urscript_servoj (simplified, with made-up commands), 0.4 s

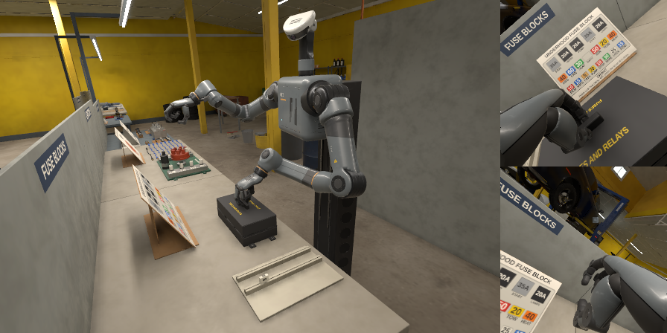R joints 23 61 -17 129 28 -72 52, 602 -246 433, 40 1 -92, 92 0 40, 13, tips 17 26 108, 26 67 109, 6 44 75, -13 41 67. L joints 2 36 -69 124 -29 -83 82, 366 53 111, 11 1 -99, -99 -11 -11, 7, tips 18 -37 122, 25 -61 125, 6 -59 124, -14 -43 56. Torso joints 804. Base. Camera 587 1027 626, -24 -91 -33, -96 28 -6
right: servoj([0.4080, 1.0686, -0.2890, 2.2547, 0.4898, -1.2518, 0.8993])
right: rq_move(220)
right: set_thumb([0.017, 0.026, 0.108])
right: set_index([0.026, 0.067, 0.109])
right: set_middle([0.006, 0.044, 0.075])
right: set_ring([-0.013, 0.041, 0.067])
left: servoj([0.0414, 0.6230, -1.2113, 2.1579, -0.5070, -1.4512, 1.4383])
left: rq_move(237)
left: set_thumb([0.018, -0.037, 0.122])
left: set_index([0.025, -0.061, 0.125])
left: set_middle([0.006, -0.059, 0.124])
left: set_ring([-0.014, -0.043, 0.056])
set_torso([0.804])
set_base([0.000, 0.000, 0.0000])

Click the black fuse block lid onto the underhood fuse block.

right: servoj([0.4134, 1.0659, -0.2945, 2.2450, 0.4902, -1.2485, 0.8967])
left: servoj([0.0500, 0.6252, -1.2212, 2.1178, -0.5027, -1.4230, 1.4654])
left: rq_move(255)
left: set_thumb([0.026, -0.079, 0.096])
left: set_index([0.023, -0.035, 0.113])
left: set_middle([0.006, -0.037, 0.112])
left: set_ring([-0.013, -0.043, 0.056])
set_base([0.000, 0.000, -0.0002])
